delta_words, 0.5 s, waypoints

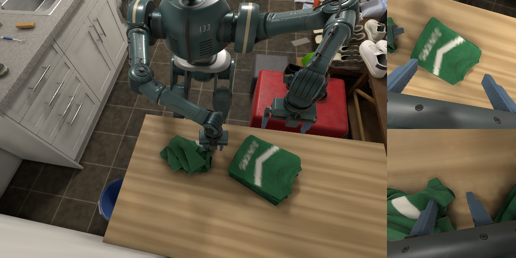R 17 884 396, 1 100 0, 100 -1 -8, 50. L 236 645 353, 0 100 0, 98 0 -19, 110. Base. Camera 1738, -7 87 48, 100 8 0

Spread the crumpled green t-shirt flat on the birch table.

R right 1 down 12 tipaway 0 L right 0 B500500500
